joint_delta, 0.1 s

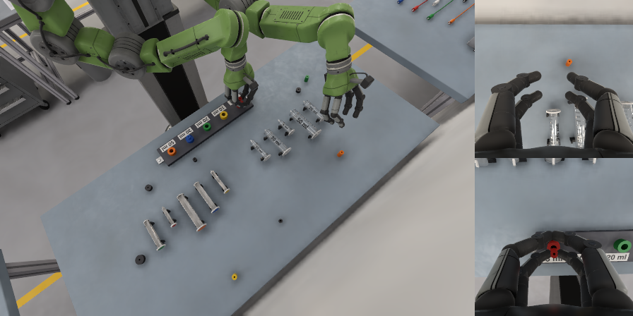R joints -49 -23 78 55 124 134 -93, 373 99 60, 13 -1 -99, 0 -100 1, 0, tips 18 -7 142, 18 3 141, -18 11 145, -18 -11 145. L joints 12 -12 74 46 163 90 -131, 644 278 97, 56 -5 -83, -6 -100 2, 40, tips 18 28 146, 18 -28 147, -18 -28 147, -18 28 147. Torso joints 721. Base. Camera 752 -165 675, -33 18 -93, 62 78 -7

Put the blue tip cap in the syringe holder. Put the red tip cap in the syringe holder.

R497506494500505497506501t500494502i500507503m500495498r500505498 L504479502515502493499501t500500500i500500500m500500500r500500500 B500500500
